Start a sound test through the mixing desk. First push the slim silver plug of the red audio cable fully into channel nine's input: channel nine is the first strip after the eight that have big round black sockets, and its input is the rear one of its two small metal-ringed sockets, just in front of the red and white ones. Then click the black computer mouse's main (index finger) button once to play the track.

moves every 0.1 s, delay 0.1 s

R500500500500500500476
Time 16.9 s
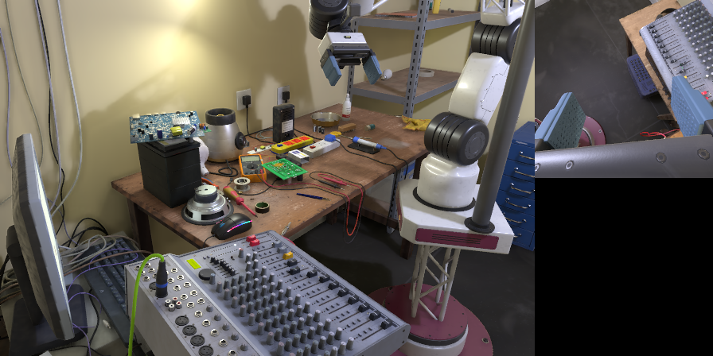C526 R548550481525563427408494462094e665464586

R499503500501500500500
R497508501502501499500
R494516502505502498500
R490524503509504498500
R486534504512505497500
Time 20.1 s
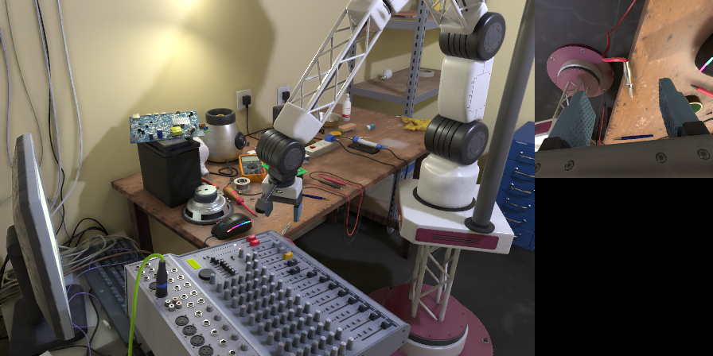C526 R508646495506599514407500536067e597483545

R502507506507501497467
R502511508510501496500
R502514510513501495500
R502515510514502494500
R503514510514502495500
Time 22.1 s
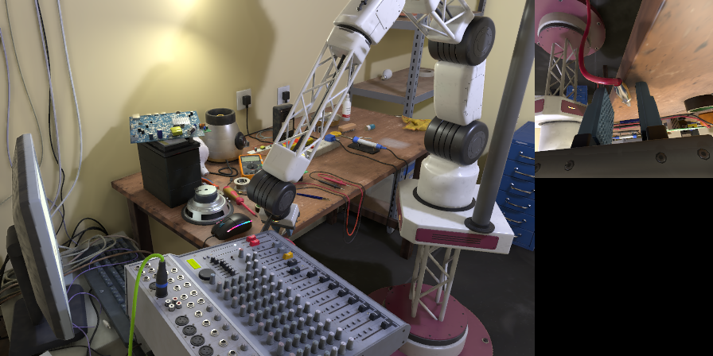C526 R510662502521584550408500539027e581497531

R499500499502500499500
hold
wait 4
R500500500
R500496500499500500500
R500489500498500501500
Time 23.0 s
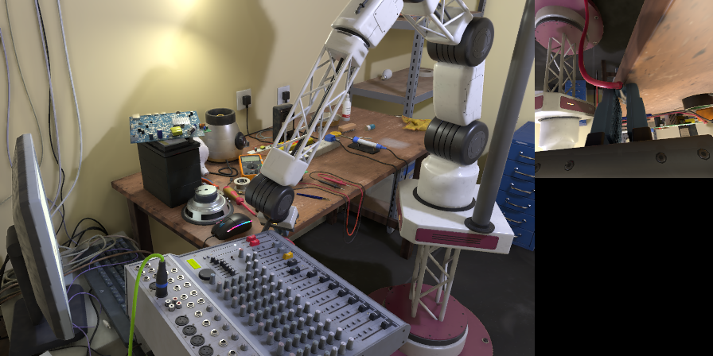C526 R510662502521583551408500539010e580498530

R500479499496500502500
R499469498494500503500
R498460497492500504500
R497456496491500504500
R493459491489500505500
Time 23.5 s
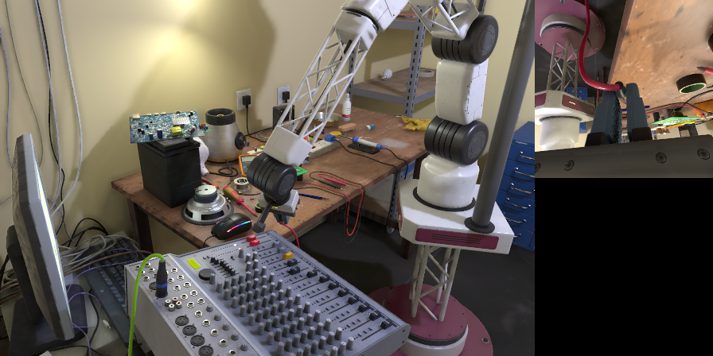C526 R509646501517589542408499539010e592486539

R487465486487500506500
R482472480486500507500
R479477476484500508500
R478480474483500508500
R477480473483500509500
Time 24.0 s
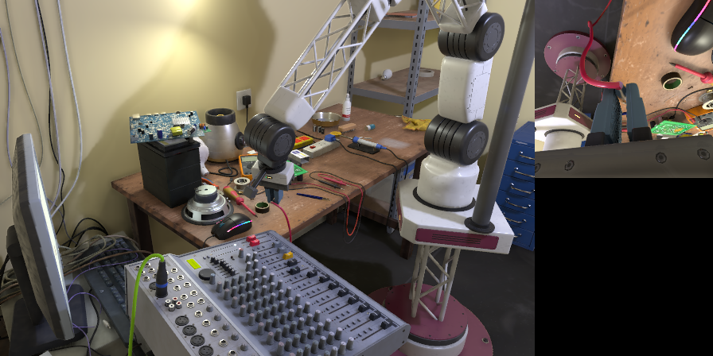C526 R501630491505598518408498539010e600480546

R477480473483500509500
R477479474483501508500
R477479474483501508500
R476479473483500509500
R476479473483500509500
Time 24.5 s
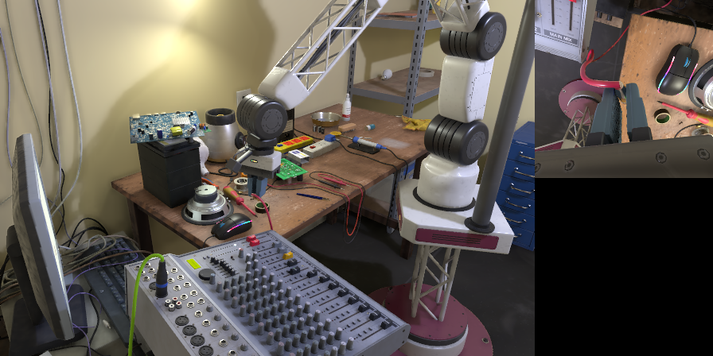C526 R489619477490599487409496541010e603478549

R477479473483500508500
R477479473483500508500
R477478473483500509500
R478479474483500509500
R478479473483500508500
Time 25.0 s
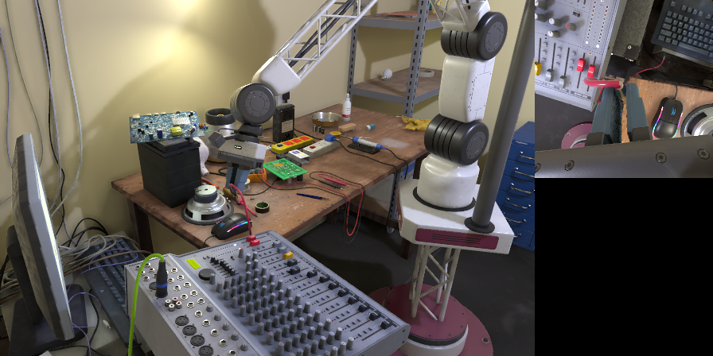C526 R476607463475587458410494542010e602480550

R481481471484500508500
R484484468485500508500
R488487465486500507500
R491490462487500506500e500523493
R495494459489500505500
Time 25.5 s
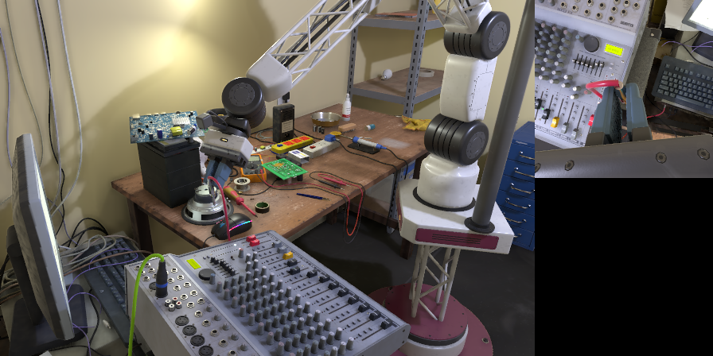C526 R467598446464569437410494544010e601487547

R499497456490500505500
R503500453491500505500
R506503450491500504500
R508505448492500504500
R509506448493500504500
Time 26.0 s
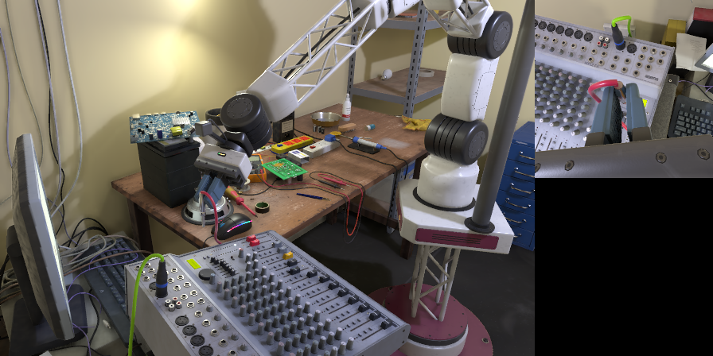C526 R468597421459554427411494545010e600500539

R510505450494500503500
R509505454494500502500
R507504463495500502500
R506503473496499502500
R503501484
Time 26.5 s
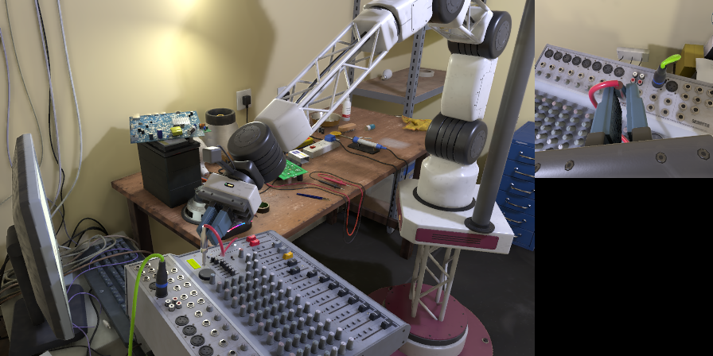C526 R471600399456546422412494546010e600511531

R502501491498500501500
hold
hold
hold
hold
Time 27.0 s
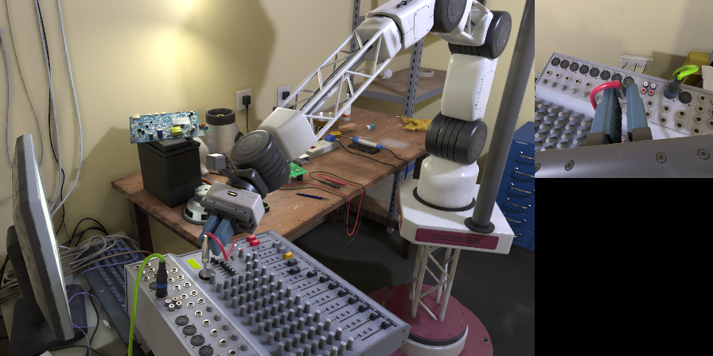C526 R472600395456543421411494546010e600515530

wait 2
R497503498
R494507496
R491512493
R488515492
R490516493500501500500
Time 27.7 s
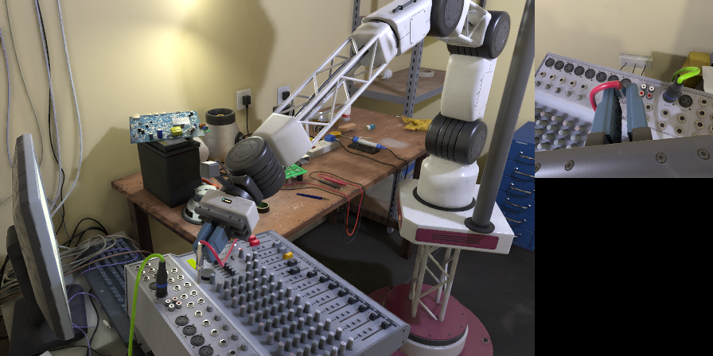C526 R469605392456543421411494546010e597519527

R493512495
R496511497
R497510499
R499507499
R500507499
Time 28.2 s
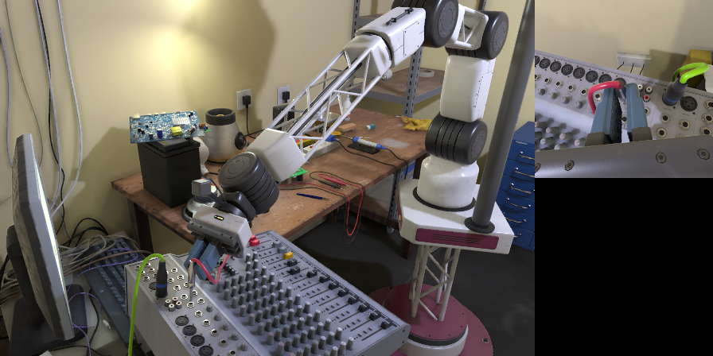C526 R466610391455543421412494547010e594523525

R500506499
R499505500
R499504500
R499503500
hold
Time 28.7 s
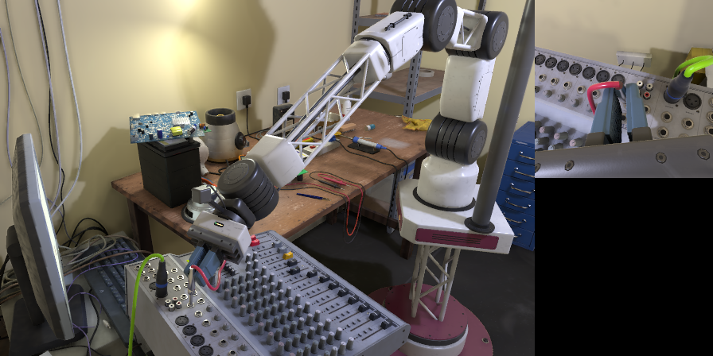C526 R466613390455543421412494547010e594525524

hold
hold
R500503499
R500507499
R499510499
R499512499
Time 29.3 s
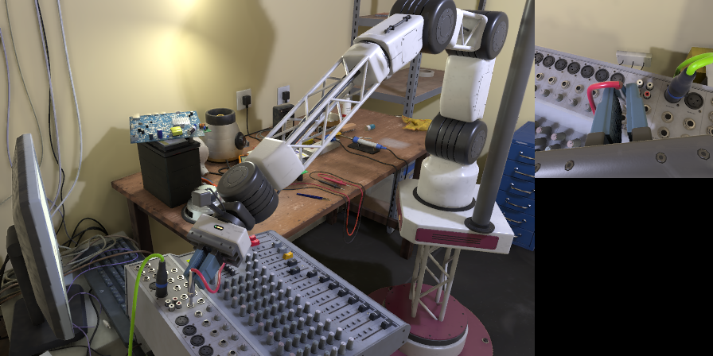C526 R466615390455543421412494547010e594527524

R499512499
R499514499
R499513499
R499510499
R499507500
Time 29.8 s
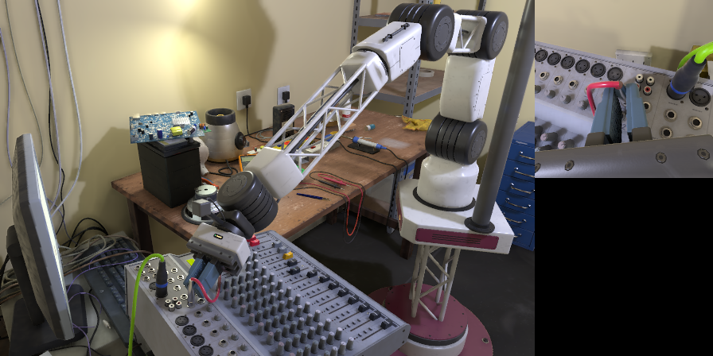C526 R465619390455542421412494547010e593530523

hold
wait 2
R499506500
R499508499
R499509499
hold
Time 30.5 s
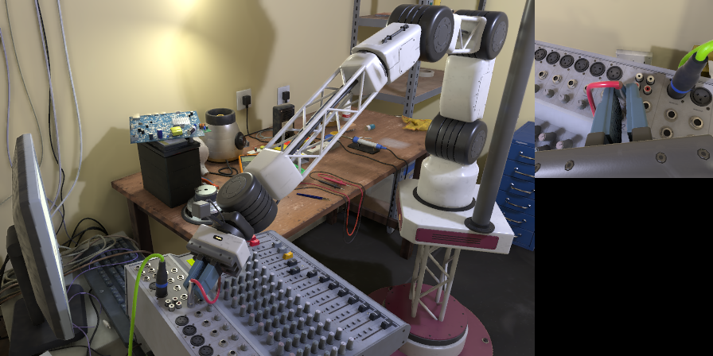C526 R465619390455542421412494547010e593532523

R499510499
hold
hold
R499511499
R499512499
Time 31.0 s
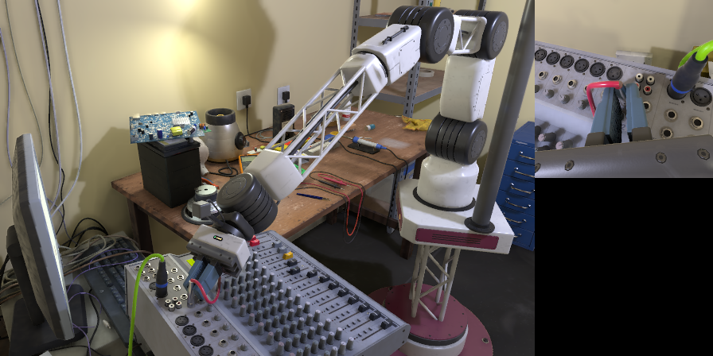C526 R465619390455541421412494547010e593532524

R499513499
R499514499
hold
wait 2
R499510500
R499508500
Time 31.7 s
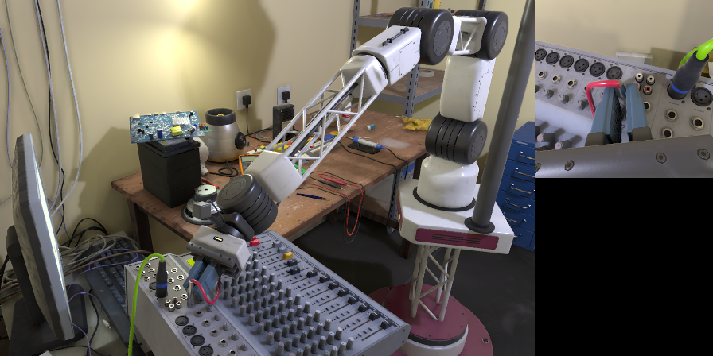C526 R465620390455540420412494547010e593533524

R500504500
R500501500
R500500500
R500499501
hold
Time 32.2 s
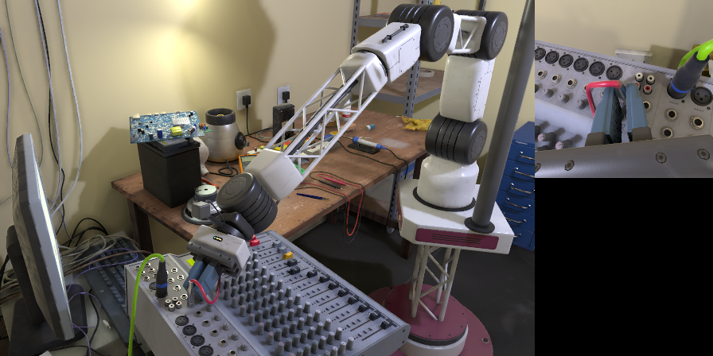C526 R465620390455542421412494547010e593531523

hold
hold
R500500500500500500510
R500500500500500500507
hold
hold
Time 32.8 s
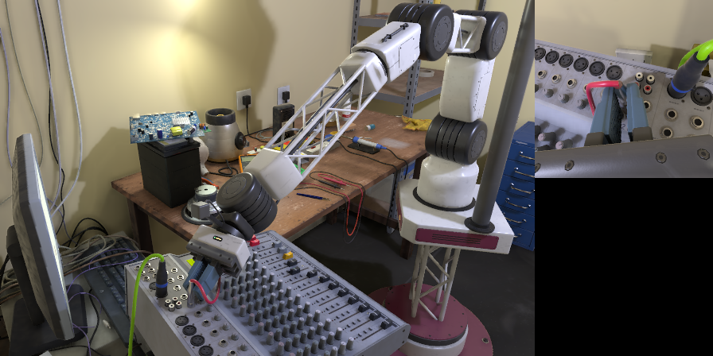C526 R465620390455543421412494547020e592530523

R500499501
R502497504
R504494507
R507490512
R510486516e513490515
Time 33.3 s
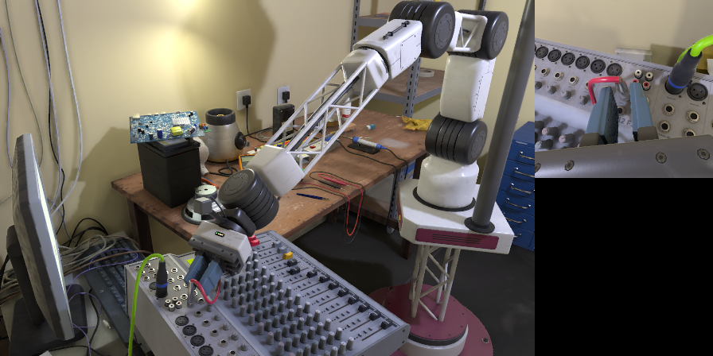C526 R467617393455543421412494547017e595528526

R510485520
R509488524501501499500
R508490532501502497500
R507491540501503496500
R507493547502504495500
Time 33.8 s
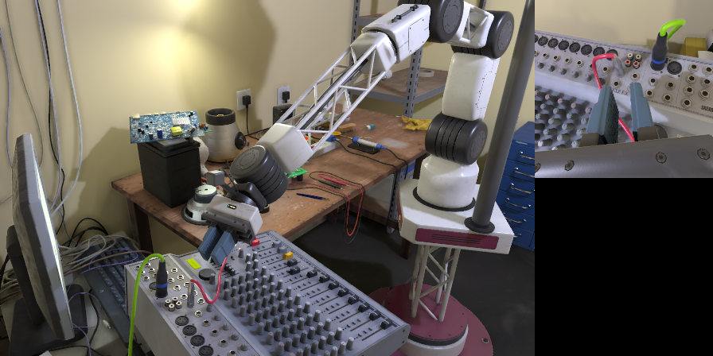C526 R472611408455545423413496549017e602519536

R508493550502505494500
R508494551502505494500
R508497551502505494483
R507500550502504494500
R506503550502504494500
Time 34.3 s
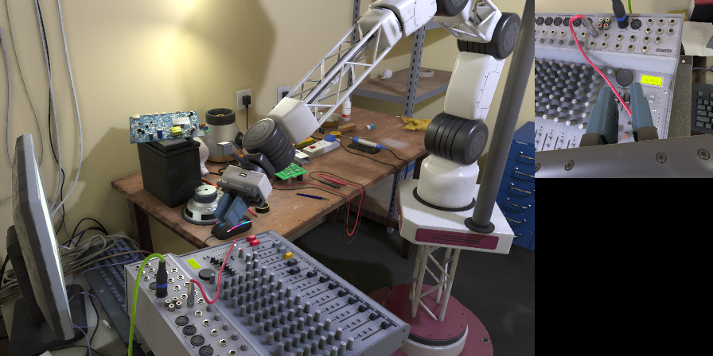C526 R476608435453552428417504556017e610504549

R506508550503505494500
R506510550502505495500
R505515550502505494500
R505517549502504494500
R504518549502504494500
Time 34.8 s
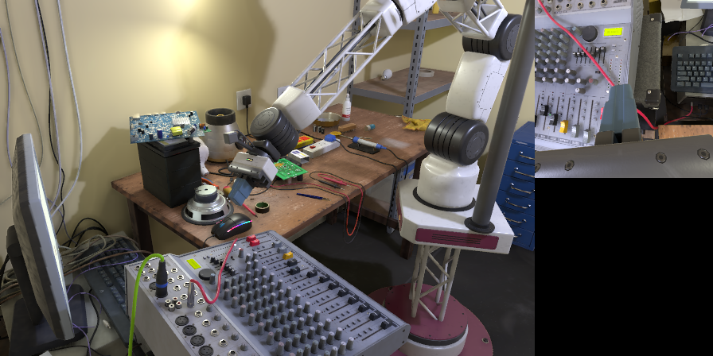C526 R480615462453559434423510563000e615497558

R504519549502505494500e504494514
R505519549503505494500e504495513
R505519548503505495500e503494512
R504518546502504495500
R504517542502504495500
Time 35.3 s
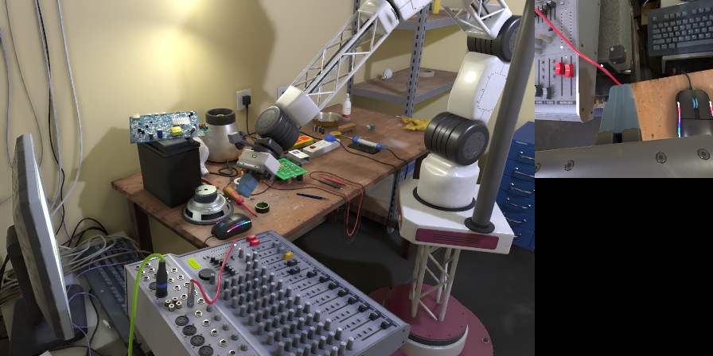C526 R482625488454566440430515570000e617493565

R503514534502503496500
R502509525501502497500
R502506515
R501503507500501499500
R500502503
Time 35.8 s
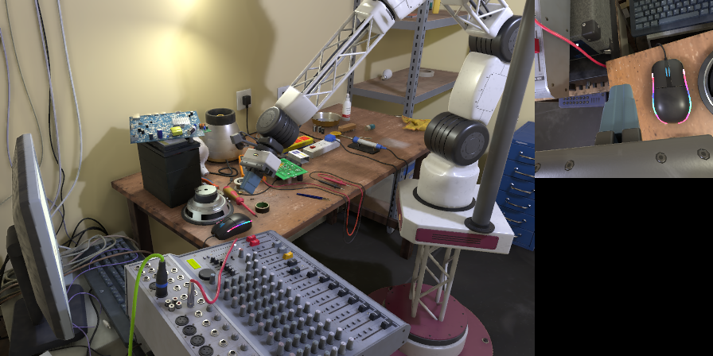C526 R483629500456569443433518573000e617492568

hold
hold
hold
R498503500
R494508499
R488516499
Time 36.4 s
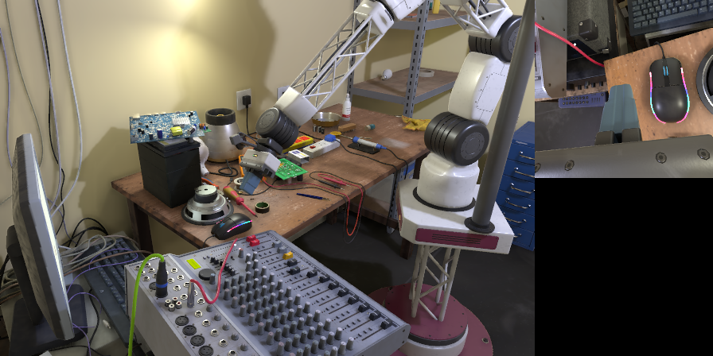C526 R482631500456569443434518573000e615493567

R482522499
R478528499
R476531498
R480527499
R486522499
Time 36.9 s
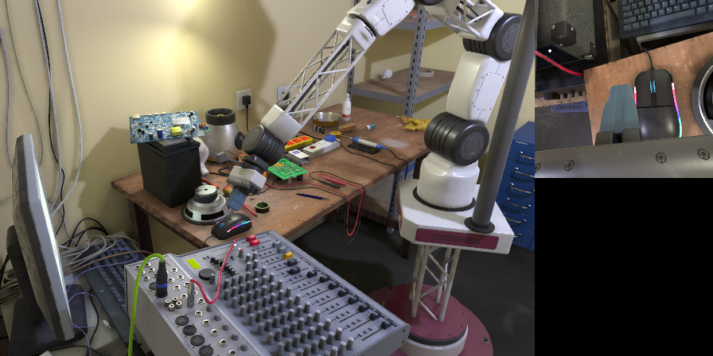C526 R471645500456569443434518573000e601503564

R493517499
R498514500
R500510500
R500507500
R500506500
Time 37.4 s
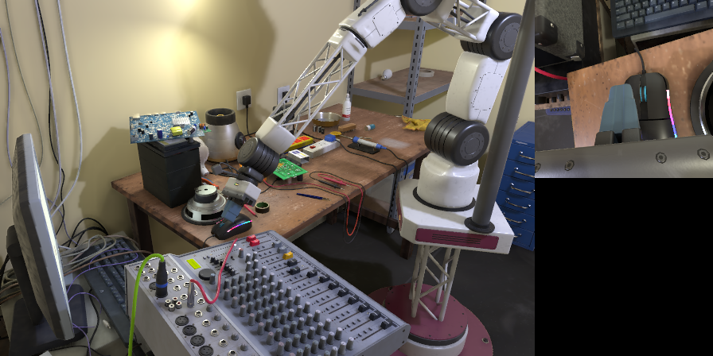C526 R469652499456569443434518573000e598508563

R500505500
hold
hold
R501499500
R501494500501500500540
R501486501501500500540
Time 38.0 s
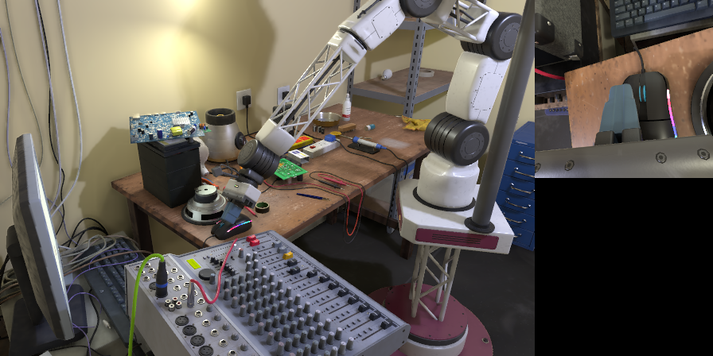C526 R470652499455569443434517573000e598508563

R502479502500500500540
R506472506500500500540e516483507
R510469509500500499540e521480509
R512468511500500500540e522478509
R512470511500500500540e520478509
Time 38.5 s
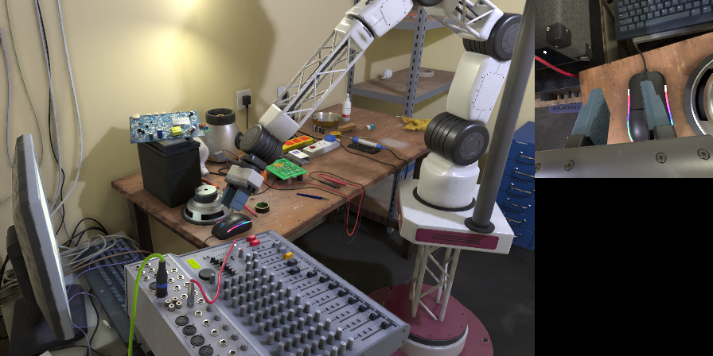C526 R473639502456569443434517573051e607498566

R509475509500500500536e517483507
R507483506
R504489504
R502494502
hold
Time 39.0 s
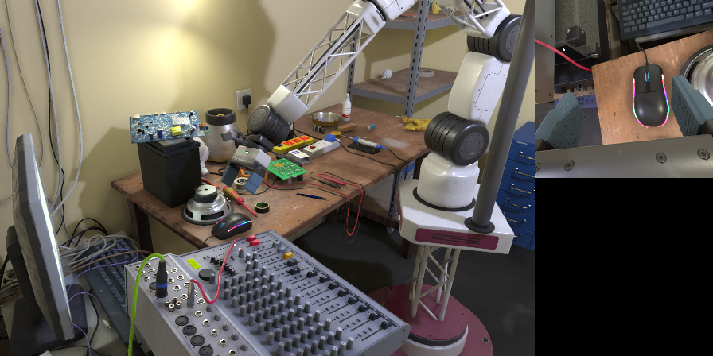C526 R477629506455569443434517573094e613492569

R500499500
hold
hold
hold
hold
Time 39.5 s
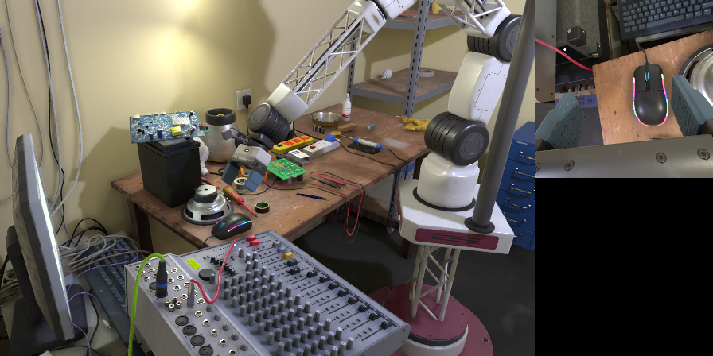C526 R477629506455569443434517573094e613492569

hold
hold
hold
hold
hold
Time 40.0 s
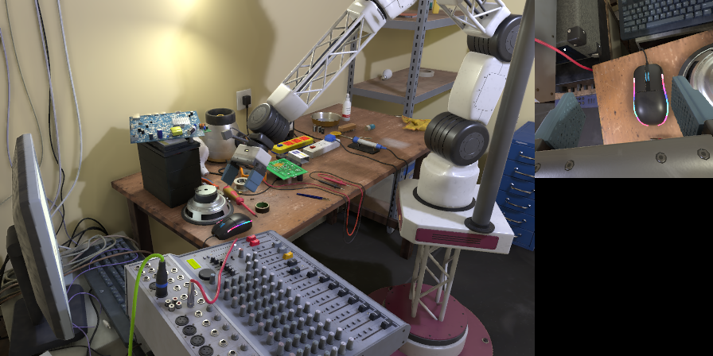C526 R477629506455569443434517573094e613492569

done
